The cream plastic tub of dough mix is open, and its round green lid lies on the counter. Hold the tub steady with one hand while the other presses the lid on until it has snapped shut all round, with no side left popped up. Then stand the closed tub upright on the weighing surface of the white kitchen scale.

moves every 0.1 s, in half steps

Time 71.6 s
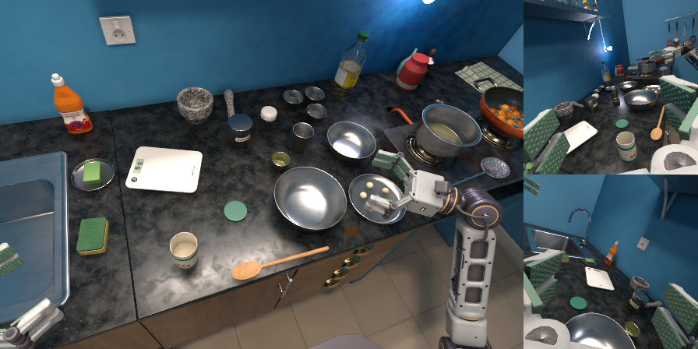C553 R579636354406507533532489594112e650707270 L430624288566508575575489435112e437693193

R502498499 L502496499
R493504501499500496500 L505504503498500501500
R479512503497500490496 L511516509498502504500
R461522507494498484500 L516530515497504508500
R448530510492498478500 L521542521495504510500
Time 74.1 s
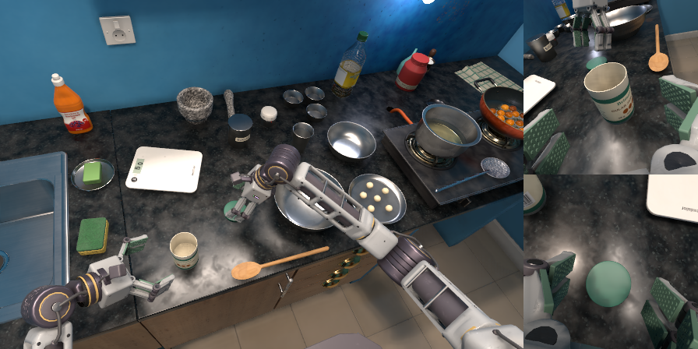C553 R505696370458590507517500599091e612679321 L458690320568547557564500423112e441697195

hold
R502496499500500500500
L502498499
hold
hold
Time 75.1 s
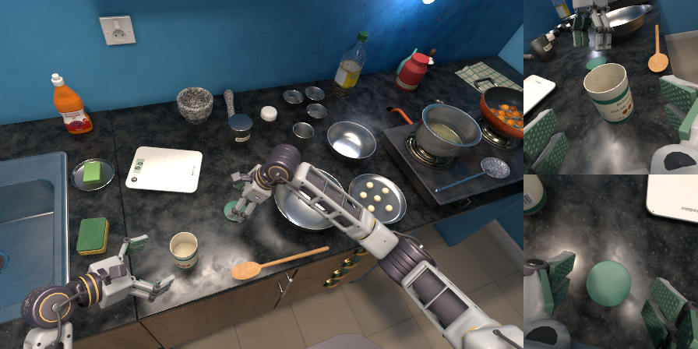C553 R505695370458591507517500599091e612679321 L459689320567547557564500423112e441697194

hold
R493514501 L520522514
R485532505e482510492 L539548530500500500496
R488540505 L555556542
R493536504 L558550545500500500486
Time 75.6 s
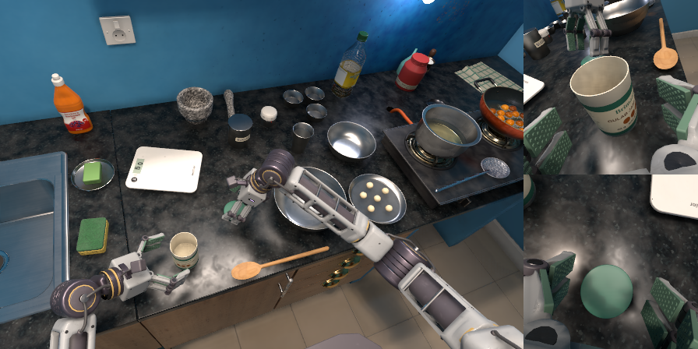C553 R502703371458591507517500599091e610681320 L467700327568547556564500423106e444699198

R497526500 L547536536
R500516497501500502477 L534522524500498500462
L518508511
R502498499500500500500 L508500503
hold
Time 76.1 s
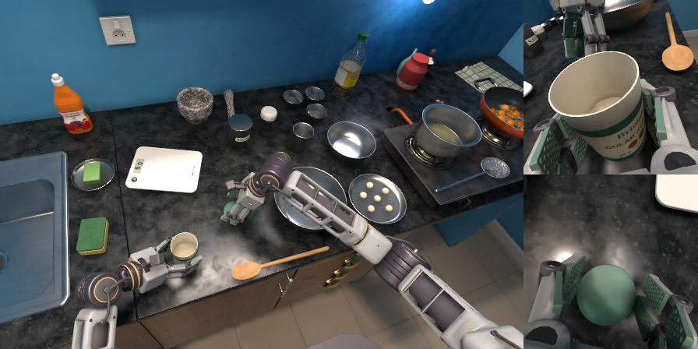C553 R502706371458591507517500599071e610682319 L473704332567547557565500424065e447702202

hold
hold
R503498497500500500496 L504498499500500500497
hold
R503486497500496500500
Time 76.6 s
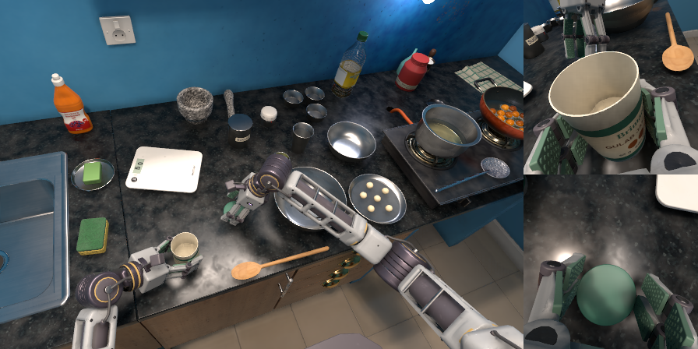C553 R502706371458591507517500599071e610682319 L473704332567547557565500424065e447702202

R502466496500490500500 L502498499
R498440494500484500500
R497420490500476500500
R493410485500470500500e471462522
R488408476500466500500e464460520
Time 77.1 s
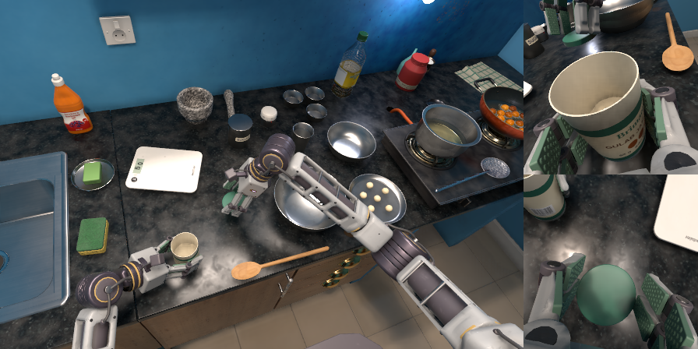C553 R500688368458591498496500600071e607675323 L473704332568547557565500424065e447702202

R480422462500464500500
R470446447500462500500
R462472435498462501500
R456486424498462501500
R455494423500464500500
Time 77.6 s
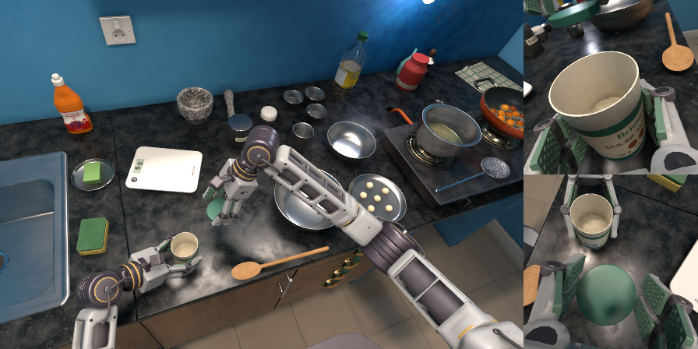C553 R490678352461590483461500592071e598668325 L473704332568547557565500424065e447702202

R457496429500466500500e454496489
R465498438500472500500e458498488
R474498451500478500500
R484496469498486501500
R497496487498494501500
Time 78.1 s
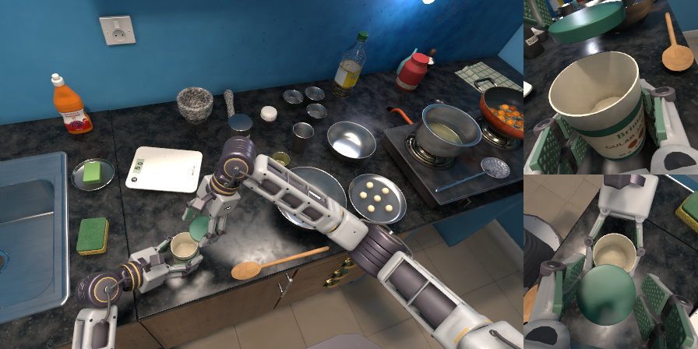C553 R482678339465591475442500582071e589667323 L473704332568547557565500424065e447702202

R502498496
hold
hold
R490496488497500505500
R475496477494500511500
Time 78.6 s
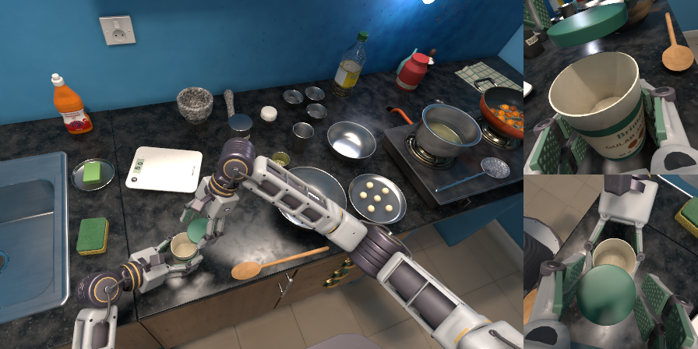C553 R480678337463589474442500582071e588668323 L473704332568547557565500424065e447702202

R469500474492500512500
R472504477490502513500
R477510483494502511500
R484512485495500507500
R488510489
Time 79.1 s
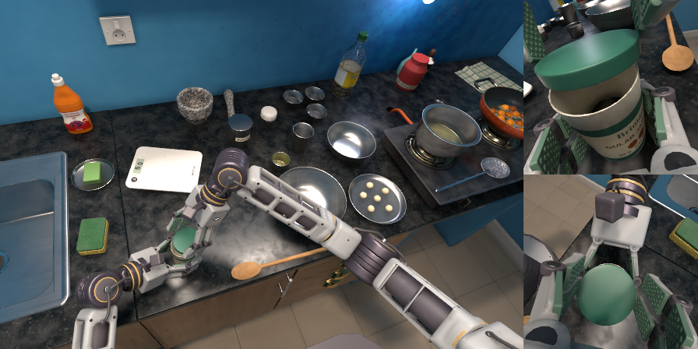C553 R473681332456584468442500582071e586672320 L473704332568547557565500424065e447702202

R492510491
R496506493502500499500
R499502493503500497500
R497500497503500497500
R494500500503500497500
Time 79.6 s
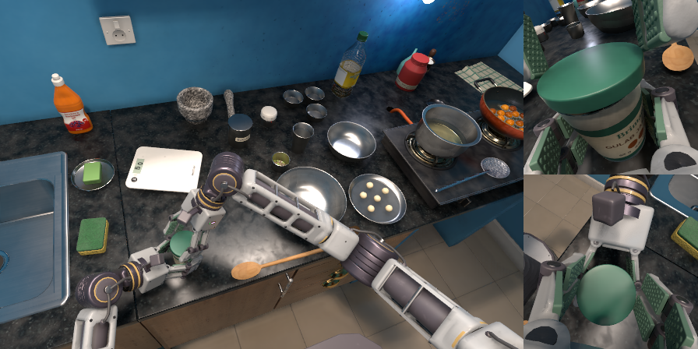C553 R471682331457585470443500582071e585672319 L473704332567547557565500424065e447702202

R496500498503500495500
R499500493505500493500e483494496
R499502493506500492500 Le507504508
R500504494506500492500
R503504497505500493500
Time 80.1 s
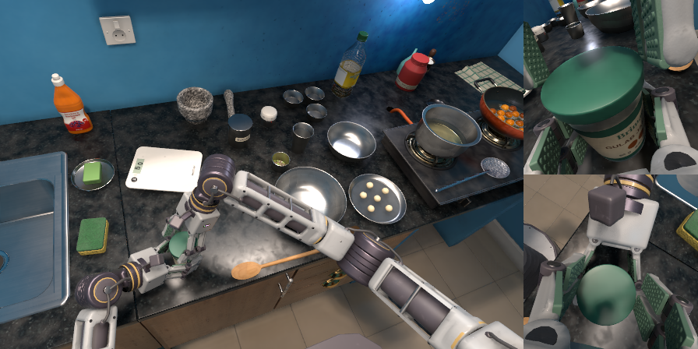C553 R470684331463590475443500582071e582670319 L473704332568547557565500424065e448702202

R504504499503500495500
hold
hold
hold
hold
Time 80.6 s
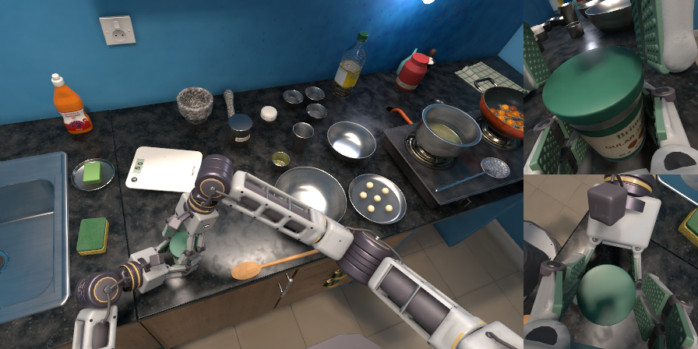C553 R470684331465591476443500582071e581669319 L473704332568547557565499424065e448702202

R503498497500500500510
R503492497500500500509 L503498500501500502500
R499474493
R497462490
R498472491
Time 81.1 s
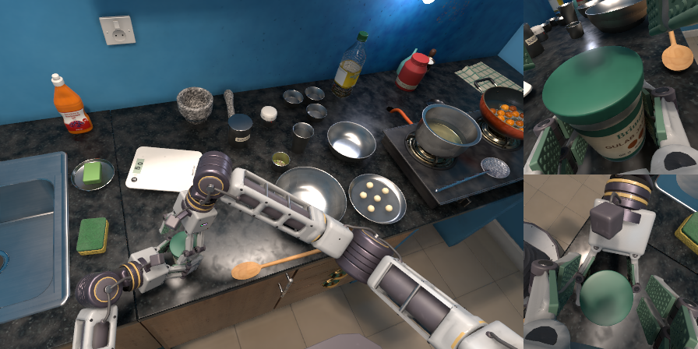C553 R470679329465591476443500582080e580667320 L473704332568547557564500424065e448702202

hold
R503496500
R503498500500500500460
R503496500500500500460
R502496499500500500460
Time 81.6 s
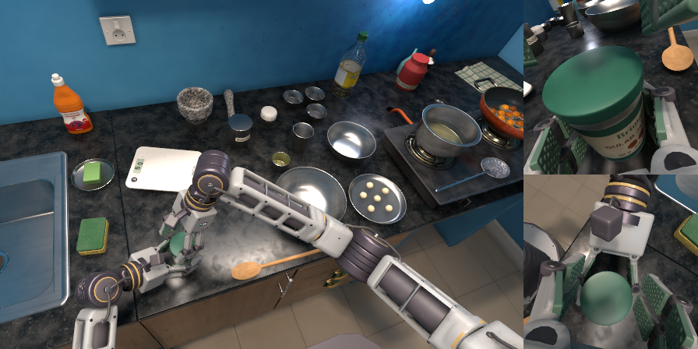C553 R470679329465591476443500582062e579666320 L473704332568547557564500424065e448702202

R502496499500500500467
hold
R504498499
hold
R503506500
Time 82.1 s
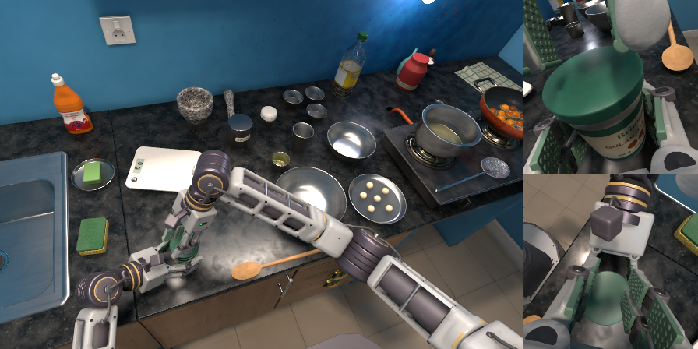C553 R470679329465591476443500582038e579666320 L473704332568547557564500424065e448702202

R502512499
R502518499
R502520499
R504522499
R504528499
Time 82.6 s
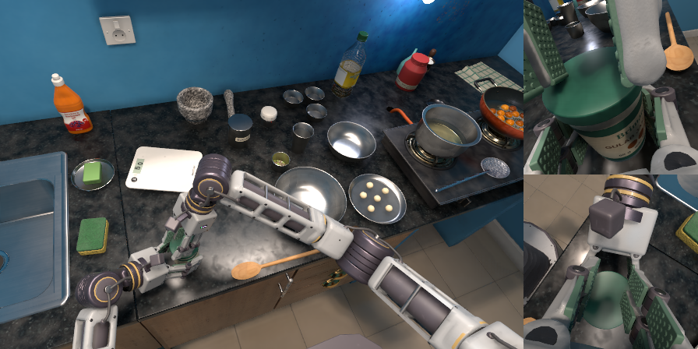C553 R469682329465590476443499582038e580667319 L473704332567547557565500424065e448702202

R504528499
hold
hold
R508504503499500498503
R515480505499500498512 L503494500
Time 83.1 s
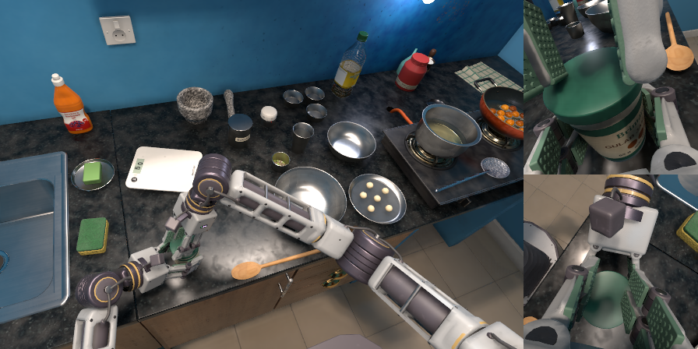C553 R470681330466591476443500582045e580667320 L473704332567547557565500424065e448702202

R527448513498502501500e505490509 L500484503
R537422516500506503513 L499468508
R551426522498514501500e533476527 L497448518
R562438529497520503521e556474534 L492438533500498500500
R571452537498524504500e562490526 L486444557500494500500
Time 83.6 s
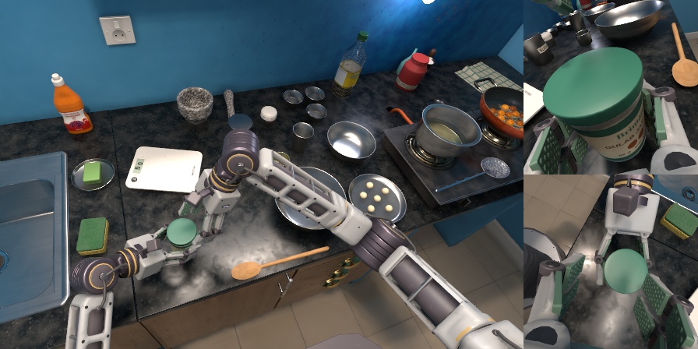C553 R483665336460590480453499588079e589663325 L471694338567547558565500424065e445700209

R576464540498528504524e565504518 L479454576502492499500
R578470541497530503500e576494521 L476472586502490499500
R576470540497530503519e578488520 L473486592500490500500
R568470534498526504500 L473494592500488500500
R558478527498520504509 L473496592501488502500
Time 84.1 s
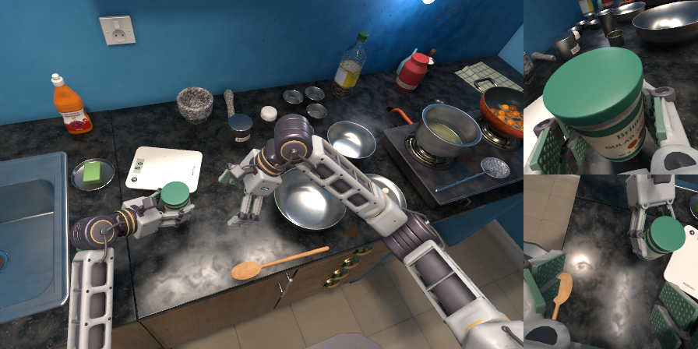C553 R502657347453588490478499598109e609662330 L464690363562547563572499430065e444695230

R543484519498514501500 L473498592501488502500e515476582
R527486513500510500500 L473496594500488500500e519472584
R512492505500506500500 L474498593500486500500e518464582
R506496500 L473498592501486502500e518458579
L473504589501488502500
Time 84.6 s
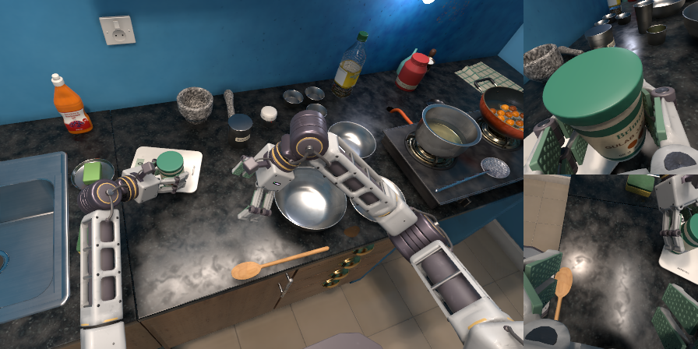C553 R507655350452587493485500599112e614662330 L456690389555547569578500438065e448686251

L475514585500488500500
L481526569500490500500
L488536550501494502500
L492536531501496502500
L496528514
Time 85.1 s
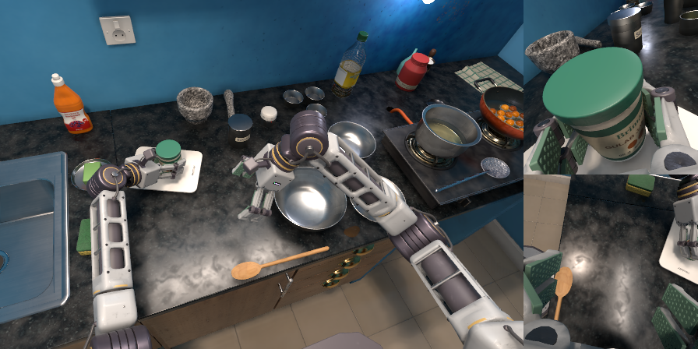C553 R507655350452587493485500599112e614662330 L451698404551547572582500442065e453676266

L500516503
L502508499
hold
hold
hold
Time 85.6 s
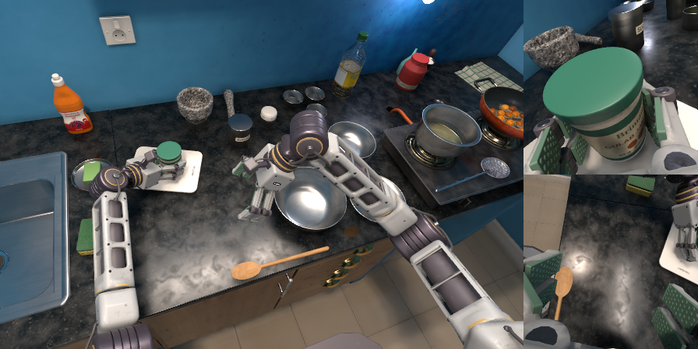C553 R507655350452587493485500599112e614662330 L451700405551547572582500443065e454676266

hold
L502500496
L500500494
hold
hold
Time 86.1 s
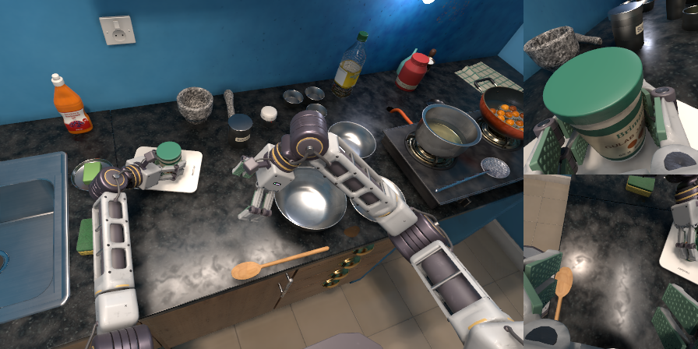C553 R507655350452587493485500599112e614662330 L451700404551547572582500443065e454676266

hold
L500500497500500500530
L499498496500500500533
L497494490
L492484481500500500527
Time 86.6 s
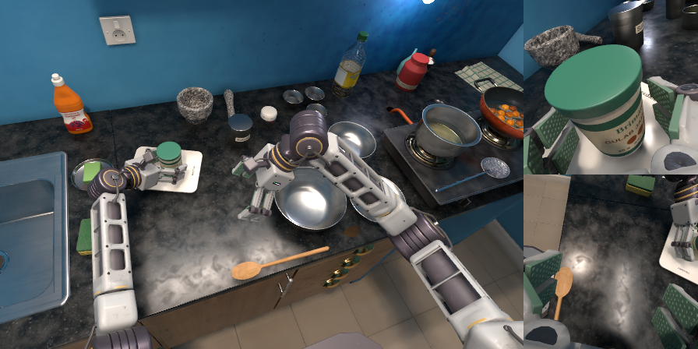C553 R507655350452587493485500599112e614662330 L450700403551547572582500443102e453676265

L482478470
L475470458500500500506
L466460448497500503500e475512468
L462448440494500505503
L463440442490502506500
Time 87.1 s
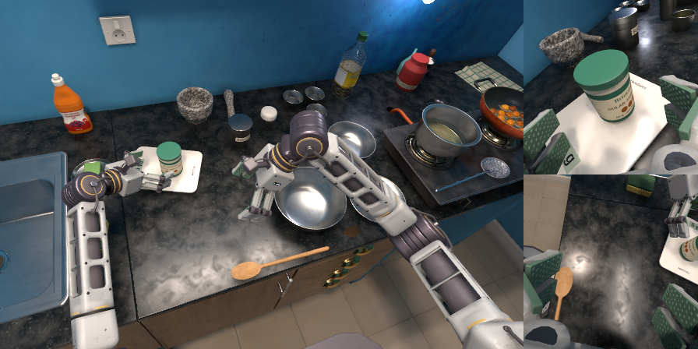C553 R507655350452587493485500599112e614663330 L442690390549551571582500443112e446681256

L467434446487502509500
L471432454484502512500
L476434460482500513500
L482444470484500512500
L489460478487502509500
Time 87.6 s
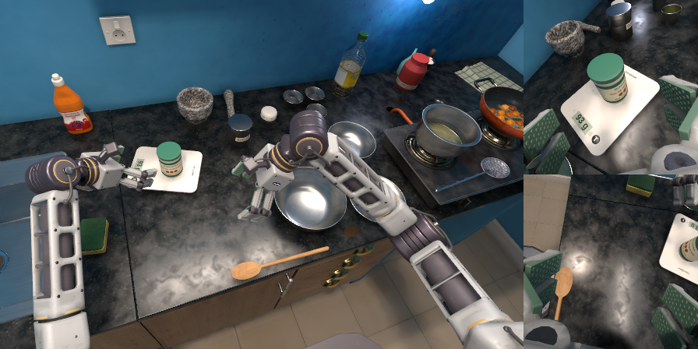C553 R507655350452587493485500599112e614662330 L434675380543565563582500443112e436673252

L495478488
L502490496
hold
L502496499500500500500
hold
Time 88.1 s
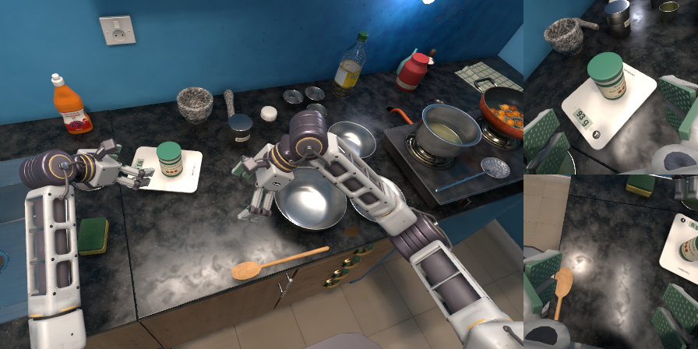C553 R507655350452587493485500599112e614663330 L433673379543567561582500443112e435671253

hold
hold
hold
hold
hold
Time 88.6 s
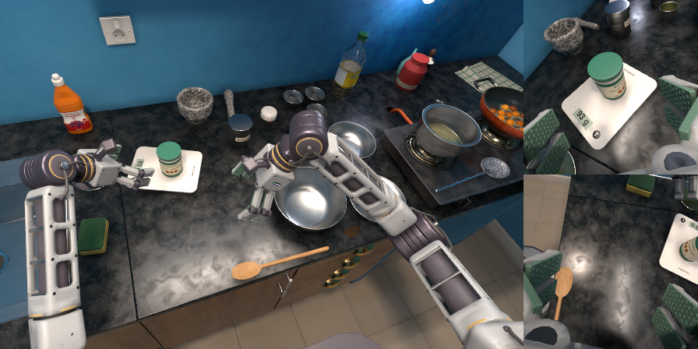C553 R507655350452587493485500599112e614662330 L433673379543567561582500443112e435671253

hold
hold
hold
hold
hold
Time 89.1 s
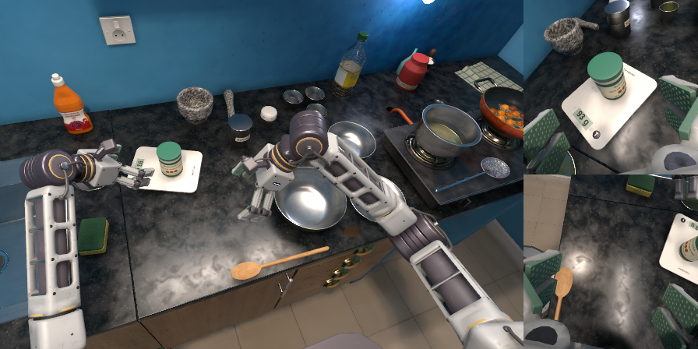C553 R507655350452587493485500599112e614662330 L433673379543567561582500443112e435671253

done
